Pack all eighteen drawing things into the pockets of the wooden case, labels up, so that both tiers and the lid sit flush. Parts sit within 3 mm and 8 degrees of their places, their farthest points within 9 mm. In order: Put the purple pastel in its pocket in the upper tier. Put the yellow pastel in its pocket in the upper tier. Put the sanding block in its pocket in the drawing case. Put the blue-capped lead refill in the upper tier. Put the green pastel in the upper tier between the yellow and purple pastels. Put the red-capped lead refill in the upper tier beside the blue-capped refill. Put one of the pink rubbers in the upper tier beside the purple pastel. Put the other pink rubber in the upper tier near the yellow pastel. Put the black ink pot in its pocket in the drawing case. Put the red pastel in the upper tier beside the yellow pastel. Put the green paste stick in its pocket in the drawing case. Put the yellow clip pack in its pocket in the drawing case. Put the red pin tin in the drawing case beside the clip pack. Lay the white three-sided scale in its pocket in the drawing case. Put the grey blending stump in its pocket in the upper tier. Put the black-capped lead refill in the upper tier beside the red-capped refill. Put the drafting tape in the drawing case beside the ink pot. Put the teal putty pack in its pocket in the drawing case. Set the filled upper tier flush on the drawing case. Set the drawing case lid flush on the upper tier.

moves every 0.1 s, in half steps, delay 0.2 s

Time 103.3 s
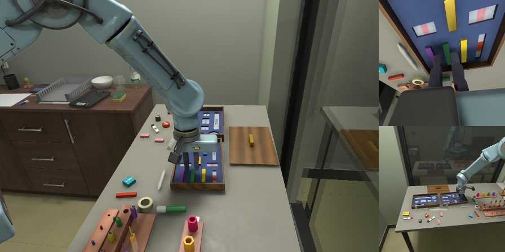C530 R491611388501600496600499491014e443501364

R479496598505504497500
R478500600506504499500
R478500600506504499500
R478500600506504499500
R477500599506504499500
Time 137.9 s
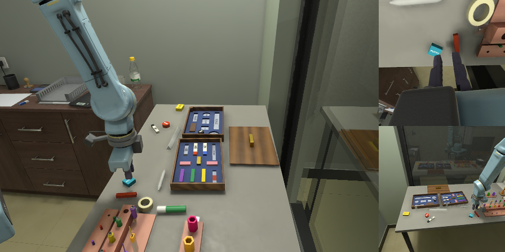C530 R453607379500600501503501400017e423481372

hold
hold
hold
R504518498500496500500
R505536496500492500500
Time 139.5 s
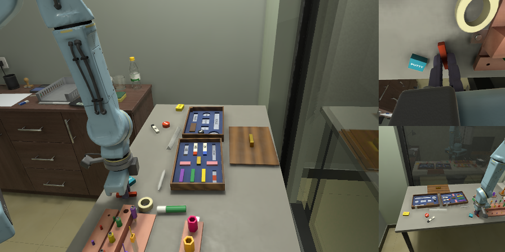C530 R450619373500600500503500400009e433489369

R535456504500532500500
R553464509500546500500
R564478510500554500500
R571492511500558500500
R573496510500560500500
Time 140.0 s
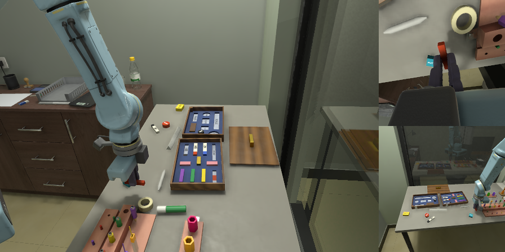C530 R459609374500600501475501403009e426484372

R574498512499560498500
R574500512499560498500
R574500512500560500500
R576500511500560500500
R573500510500560500500
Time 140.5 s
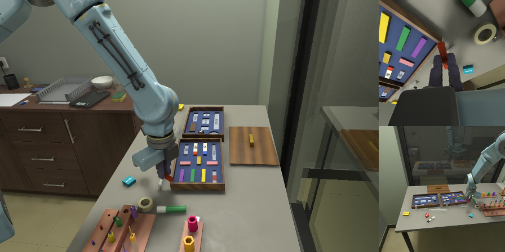C530 R479608378500600500427500432009e428492382

R571502511502558499500
R573502510501558497500
R571504511499558498500
R565510512500550500500
R560516510500538500500
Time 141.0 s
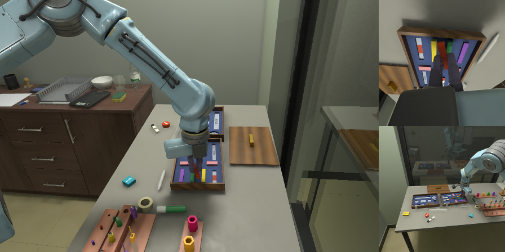C530 R499609381500600501402500482009e434507389

R539522504501522497500
R519524502501508497500
R506514499
hold
R500500500
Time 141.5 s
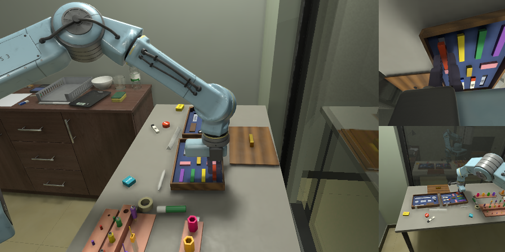C530 R510613383501600501400501507009e440521390

R500500500500500500500
R500502500
R497506499
R497510499501498502500
R498512501
R500510500
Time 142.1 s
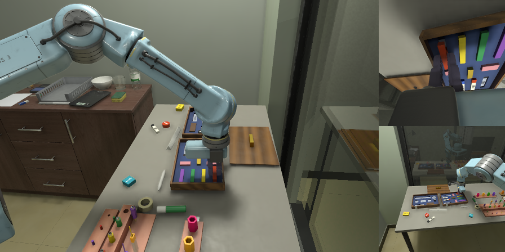C530 R510614382501600501400501507009e440522390

R500506500
R500506500
hold
hold
R500502500500502500505
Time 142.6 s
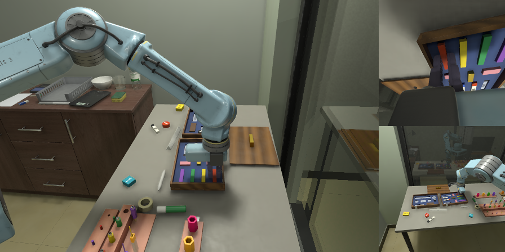C530 R510617382500600501400500506009e441524389

hold
R500500500500500500500
hold
R500498500
R499486498500496500500
R494472496501492502500
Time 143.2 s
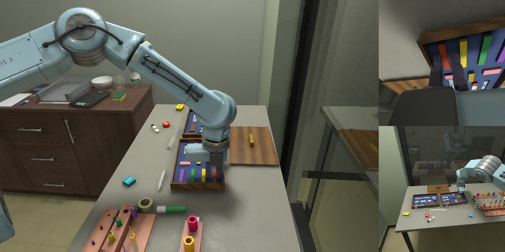C530 R510617382500600501400500507014e441524389

R483470488501476506500
R473476479501460513500
R467482476505448515500
R461490474507440515508
R461494474508436516500
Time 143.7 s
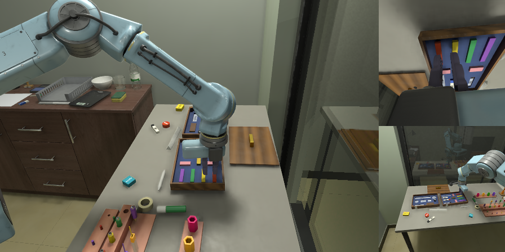C530 R506611380495600501401495489014e440517387

R461496474509436516500
R463498473512438516500
R463498473514438516500
R461502474516440515500
R462500476516442517500
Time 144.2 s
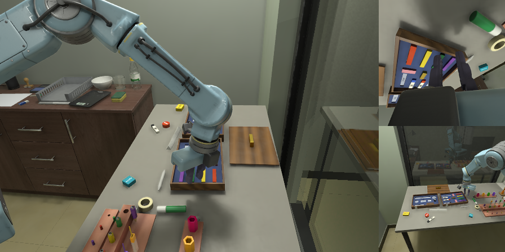C530 R496609373480598502426486435022e442509376

R464500475518442516500
R464500475520444515500e507492468
R462500476519452513500
R465502477516462510500
R469504477510476507500
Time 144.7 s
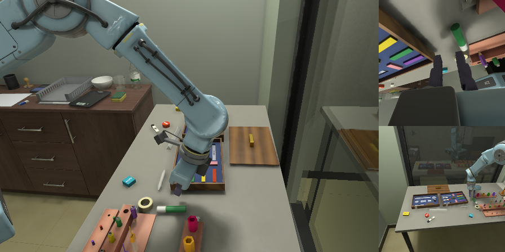C530 R486609365465594503474493404022e445506366

R475506483504488505500
R487504491
R497502497
hold
hold
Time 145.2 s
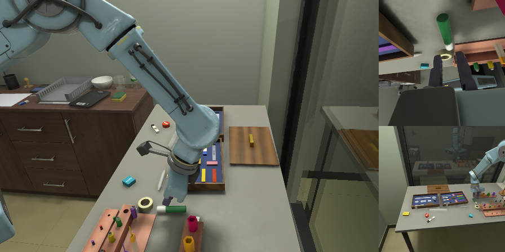C530 R478610360459591503495500400022e445504361

R507518497500498500500
R515534493501494497500
R511538495
R504530498
R500518500
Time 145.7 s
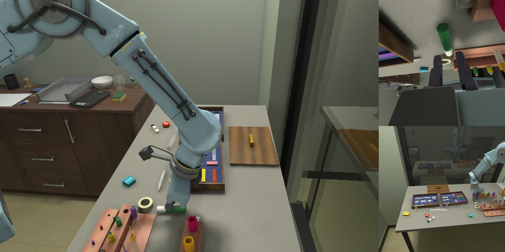C530 R480614360460591502497501400022e447507361

R500508500500500500489
hold
hold
hold
R500498500
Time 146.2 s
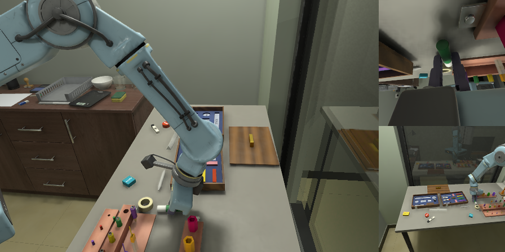C530 R480619359460592502497501400016e448510361

R500486500500500500495
R501472506500502500504
R505460524500512500500
R509458549498522501500
R514470573498532501500
R515484590500538500500
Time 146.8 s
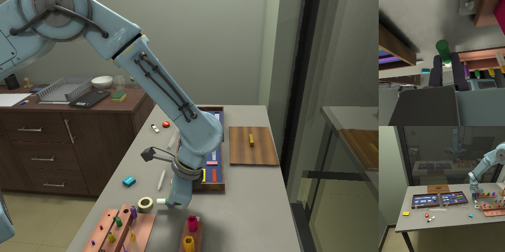C530 R481613362460592504493501400015e446507361

R517494598502542499500
R517498598502542499500
R517500598500542500500
R517500598500542500500
R517500598502542499500
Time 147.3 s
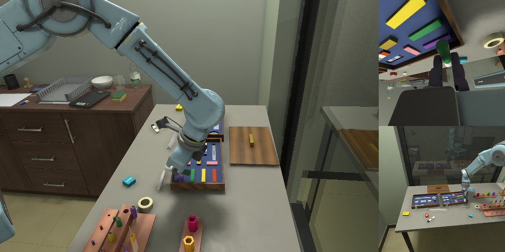C530 R485608386464592517459500409015e444507371

R519500599502542499500
R518500597500542500500
R517500598500542500500
R517500598502542499500
R517500598502542499500
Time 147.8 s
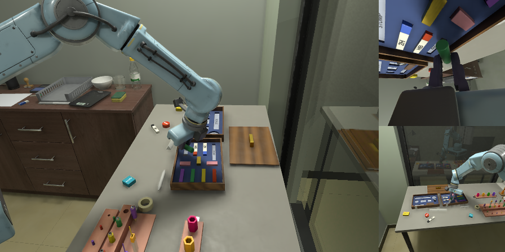C530 R489608410471591529429500429015e440513384

R518500597499542498500
R518500597499544498500
R518500600502544499500
R518500597502542499500
R518502597501542497500
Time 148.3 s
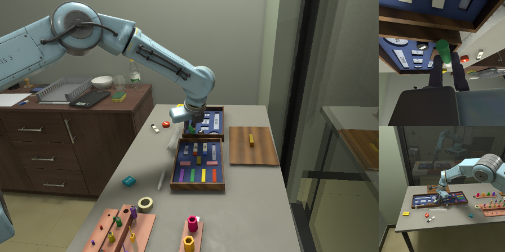C530 R494608438485591538407500463015e435521397

R518504597501542497500
R518508586499536498500
R514514573500526500500
R508522547502514499500
R506526522
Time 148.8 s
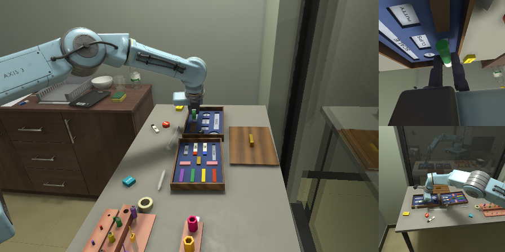C530 R499609467502591541400500505015e430538408

R503518505
hold
hold
R502500499
hold
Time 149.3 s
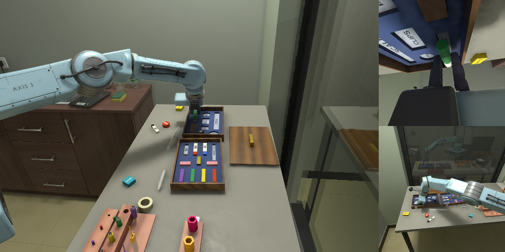C530 R500613473505591541401500512015e432549407

hold
R499502498
R497506499
R497506499
R500506500
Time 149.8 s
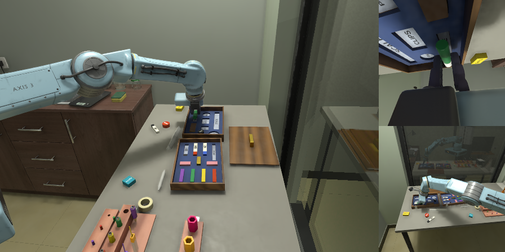C530 R500613473505591541401500512015e432549407

R500508500
R500512500
R500512500
hold
R500504500
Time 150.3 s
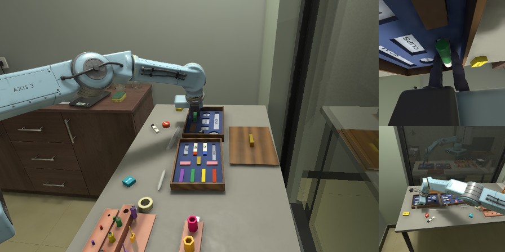C530 R499616473505591541401500512015e432550407

hold
hold
R500502500500500500510
R500502500500500500504
hold
hold
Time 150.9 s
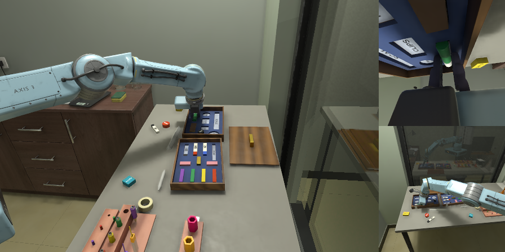C530 R500616473505591541401500512018e432551407

R502494499
R502480499
R496462511502502499500
R486450526504508498500
R471456551506514499500
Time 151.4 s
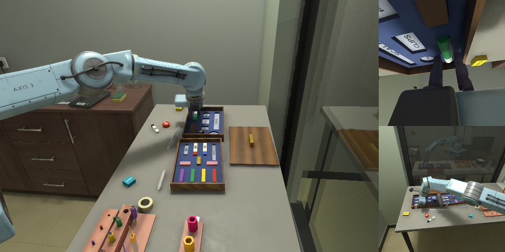C530 R500615473505591541401500512019e432549407

R457476573510516498500
R454496581510516498514
R454502576510516498500
R465510558508510498500
R477516537
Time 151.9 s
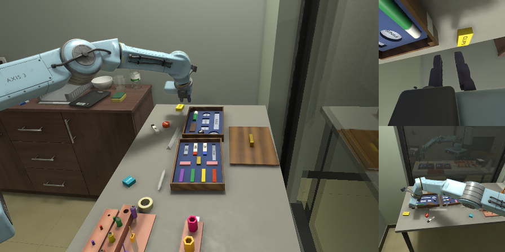C530 R490606490512587547403500525025e423543415

R492516517500502500500
hold
R499500503
hold
R500500500
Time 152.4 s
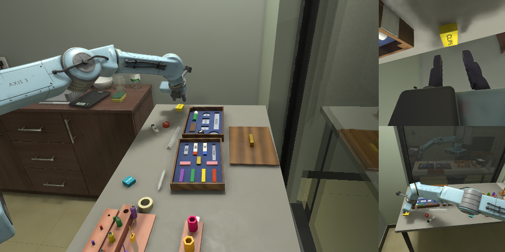C530 R486609497514586548404500529033e420549418

R499510498
R496526500
R495538503
R498536501
R502526499
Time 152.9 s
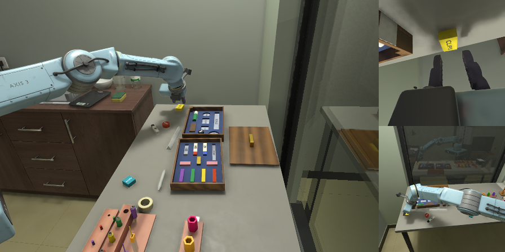C530 R485613497514586549404500528033e420550418

R500512500
hold
hold
hold
R500500500500500500491
hold
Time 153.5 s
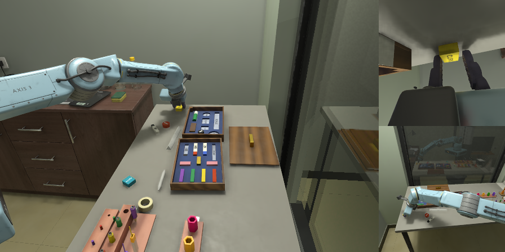C530 R485617497514586549404500528033e421555417

hold
hold
R500492500500500500496
R501476497500500500496
R509460487500498500500
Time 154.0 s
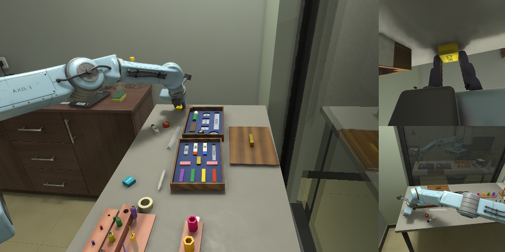C530 R485617497514586549404500528026e421555417

R523452469500496500500
R541462446500492500500
R556482426500488500500
R565498417501486502500e544494458
R566502414501486502500
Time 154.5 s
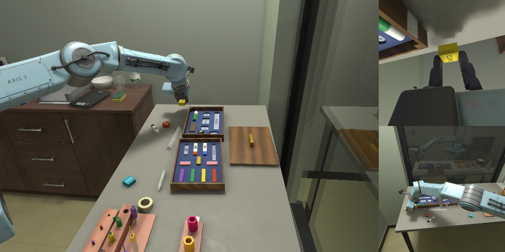C530 R488609493513586549403500526026e422544416

R562506419500488500500
R557510427500490500500
R543520445498492501500
R525528469
R509522487
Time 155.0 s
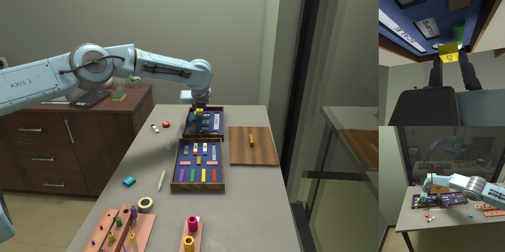C530 R506608470507586551401500514026e435545403

R503510497
hold
hold
hold
R500502500502500499500
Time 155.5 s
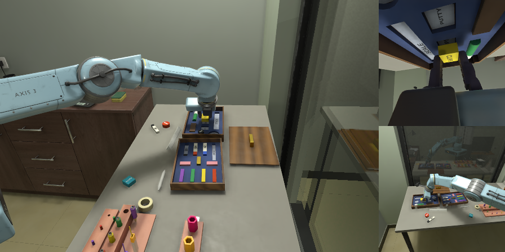C530 R510613464506586550401500512026e439551399

R503506501
R503506501
R502508499
R500508500
R498510501
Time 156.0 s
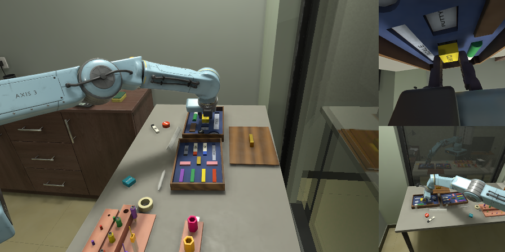C530 R511614464506586551401500512026e439552399

R500510500
R500508500
R500504500
hold
hold
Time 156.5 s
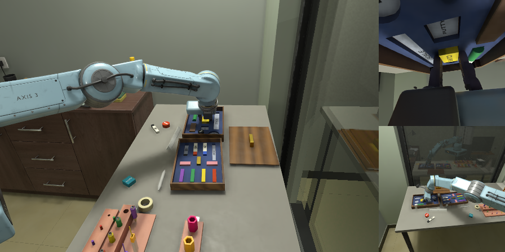C530 R511616464506586551401500512026e439554398

R500502500500500500510
R500502500500500500505
hold
hold
R500494500
R500482500
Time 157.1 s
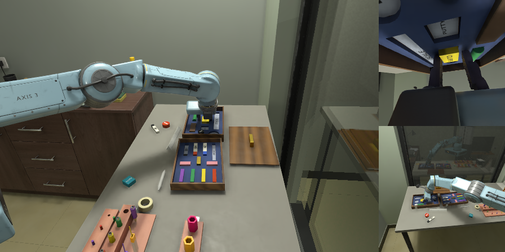C530 R511616464506586551401500512031e439554398

R494470501
R482466499502500499500
R471468498504500498500
R458478495506500499500
R446490497509500500500
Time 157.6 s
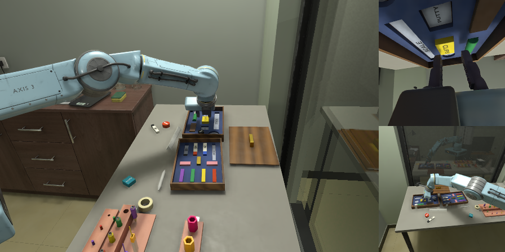C530 R509611464506586551401500512031e437544401

R439496497511500499500
R432498496513500499505
R420500493514500498500
R413500492515500500500e484432483
R418502494513500500500e489446481
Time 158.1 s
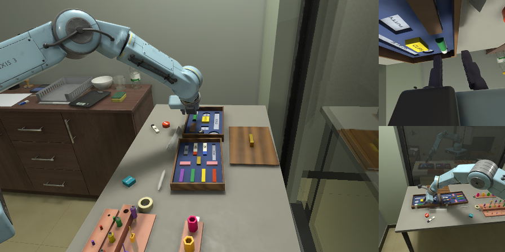C530 R496608464507581558401500512031e430522403

R434504495509500500500
R456506496
R475506498
R489504501500498500500
hold
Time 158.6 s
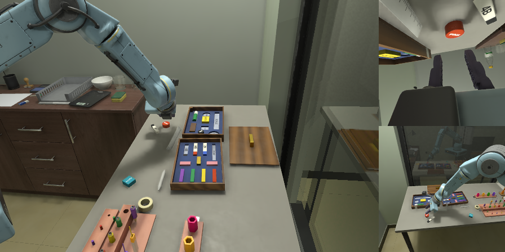C530 R475608462508574567401500512036e427509399

hold
hold
R500504500494500501500
R500510500487500501500
R498524501486500502500
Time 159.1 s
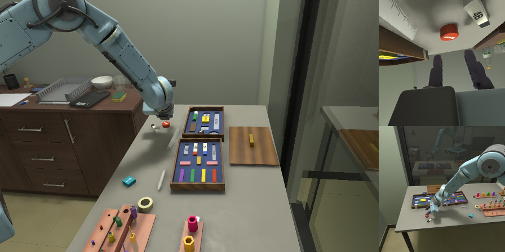C530 R473609462508574567401500511036e427508399

R500538500487500501500
R500536500
R498526501
R500512500
R500506500
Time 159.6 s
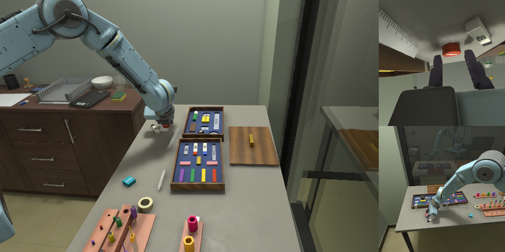C530 R473616462507580559401500511036e425513404

hold
hold
R500500500500500500489
hold
hold
R500500500500500500493
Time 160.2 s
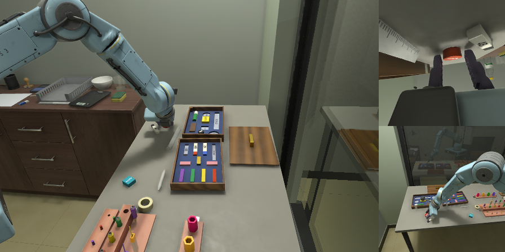C530 R473618462507580559401500511034e426515404

hold
hold
R500492500
R503476501
R516464506500506500500
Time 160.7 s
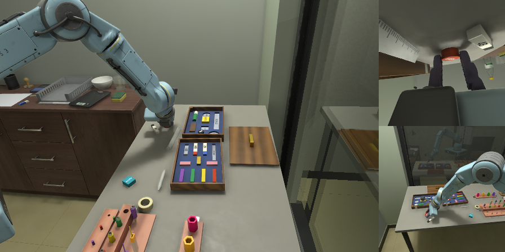C530 R473617462507580559401500511029e426515404

R539456513500514500500
R566462523500522500500
R588478532500528500500
R596494537500530500500
R597498534500530500500
